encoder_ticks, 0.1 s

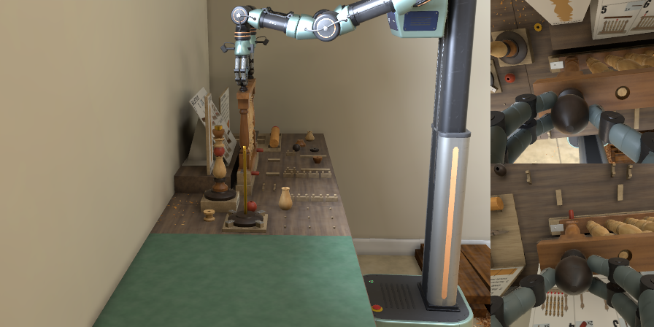R joints 64 3 38 1 -102 -94, 691 -267 424, 0 0 -100, -2 100 0, 26, tips 0 -22 145, 12 22 146, -12 21 146. L joints 62 -13 41 -7 -103 94, 673 107 421, 0 0 -100, -11 -99 0, 27, tips 0 22 145, 12 -22 146, -12 -22 146. Torso joints 933. Base. Camera 402 2225 681, 12 -96 -26, -99 -12 -1
2775,2080,2478,2063,893,982,26,0,-22,145,12,22,146,-12,21,146,2749,1900,2509,1974,881,3113,27,0,22,145,12,-22,146,-12,-22,146,933,0,0,2048

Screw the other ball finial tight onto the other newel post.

2775,2080,2477,2063,893,1296,11,0,1,134,12,3,140,-12,2,139,2745,1900,2519,1973,877,2798,12,0,-2,135,12,-3,140,-12,-4,140,933,0,0,2048
